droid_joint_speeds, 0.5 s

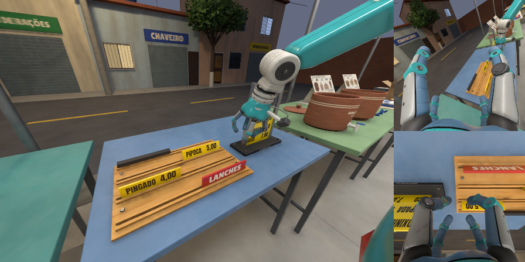R joints 58 96 -83 125 65 -51 17, 382 -435 138, 30 -4 -95, 77 60 21, 42, tips 0 -28 123, 28 0 123, 0 27 123, -27 0 123. L joints 17 45 2 132 -89 49 -90, 414 177 395, 46 -88 -7, -82 -46 33, 126, tips 0 73 123, 73 0 123, 0 -73 123, -73 0 123. Torso joints 461. Base. Head -37 25. Camera 150 -55 339, 73 -54 -43, -60 -80 0

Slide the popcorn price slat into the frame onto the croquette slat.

[0.13, -0.72, 0.09, -0.54, -0.12, -0.25, 0.15, 0.66, 0.000, 0.000, 0.000, 0.000, 0.000, 0.000, 0.000, 0.000, 0.000, 0.000, 0.000, 0.000, 0.00, 0.00, 0.00, 0.00, 0.00, 0.00, 0.00, 0.00, 0.000, 0.000, 0.000, 0.000, 0.000, 0.000, 0.000, 0.000, 0.000, 0.000, 0.000, 0.000, 0.000, 0.000, 0.000, 0.000, 0.00, 0.00]
